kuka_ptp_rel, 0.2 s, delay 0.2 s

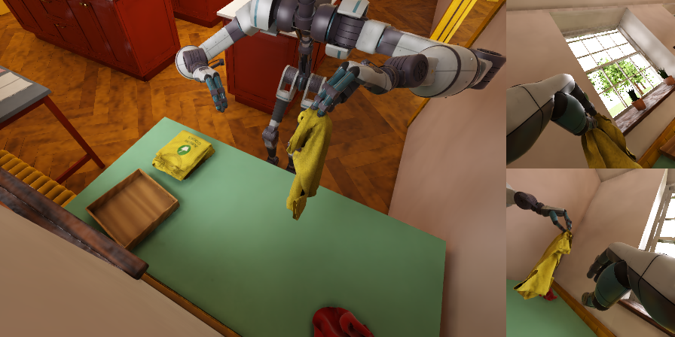R joints 56 46 -24 125 69 -34 5, 678 -67 391, 44 66 -61, 46 42 79, 36, tips 22 30 153, 30 87 155, 6 87 155. L joints 129 78 -90 116 66 -13 33, 740 282 582, 70 -43 -58, -49 30 -82, 1, tips 22 -43 154, 30 -65 155, 5 -64 156. Torso joints 487. Base. Camera 1232 350 974, -51 -26 -82, -48 88 2

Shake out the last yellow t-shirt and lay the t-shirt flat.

R: PTP_REL {A1 1.28, A2 -0.82, A3 -0.57, A4 -0.87, A5 0.58, A6 -1.87, A7 2.18}
R: GRIP(31.6)
R: SET_thumb({thumb_x 0.0, thumb_y -1.3, thumb_z 0.4})
R: SET_index({index_x 0.0, index_y -1.6, index_z 0.0})
R: SET_middle({middle_x 0.0, middle_y -1.5, middle_z -0.5})
L: PTP_REL {A1 -3.71, A2 -0.17, A3 3.62, A4 -1.61, A5 21.60, A6 -0.41, A7 -22.00}
L: GRIP(0.0)
